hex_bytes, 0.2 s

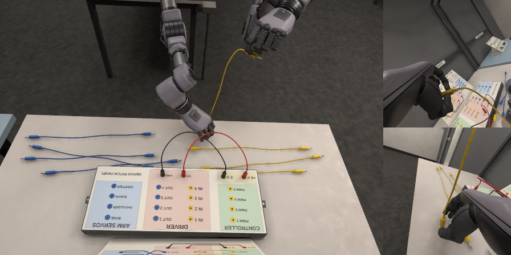R 78 796 607, 15 97 17, 83 -3 -56, 31, tips 15 24 124, 23 70 125, 5 70 125, -13 71 121, -33 71 110. L 178 429 575, -35 85 -39, 50 53 69, 0, tips 15 -35 109, 22 -55 111, 5 -45 63, -12 -43 56, -28 -40 51. Base. Camera 839, 3 79 61, 100 -4 0

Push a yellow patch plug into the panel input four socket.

82580880A800800800B867FF8367F38067F28008007F28008067C080080B7D37FF800800800800800800FFF80181880E8007F480D800800800800800800800800800800800800
